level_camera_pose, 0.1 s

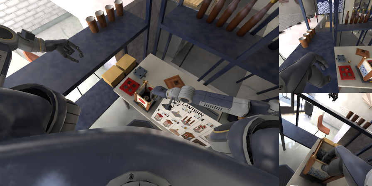R 98 611 215, -19 98 -9, -74 -8 66, 1, tips 15 39 125, 24 55 126, 6 55 125, -10 42 57, -22 41 52. L -343 404 384, 48 87 -15, -31 0 -95, 24, tips 15 -27 125, 24 -66 125, 6 -67 125, -10 -40 66, -22 -40 59. Base. Head 8 67. Camera 807, 0 92 39, 100 0 0
R525653304481598491426492566001t500500500i500500500m500500500r500500500l500500500 L414601346548587485469500405024t500500500i500500500m500500500r500500500l500500500 B500500500 E500500

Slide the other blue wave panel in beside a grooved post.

R525654304481598491426492566000t501508498i498496498m500497499l501500501 Lr500499499
